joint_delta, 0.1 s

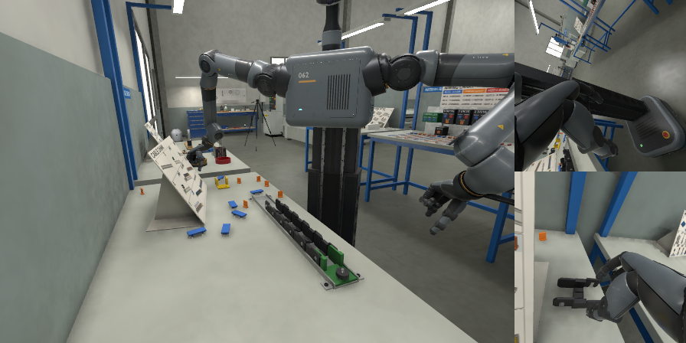R joints -30 114 -83 93 -63 -41 -109, 33 -694 78, 25 1 -97, 10 -99 2, 33, tips 17 13 124, 27 81 125, 6 44 74, -13 40 67. L joints -11 89 -21 123 115 -87 -156, 236 329 93, -3 -42 -90, 98 15 -10, 54, tips 17 1 123, 28 -94 125, 6 -44 75, -13 -40 66. Torso joints 788. Base. Camera 992 230 410, -84 -47 -27, -48 87 -3

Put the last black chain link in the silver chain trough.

R515526527492465568400520t500486500i501513500m500500499r500500500 L500500500500500500500501t500500500i499500500m500500500r500500500
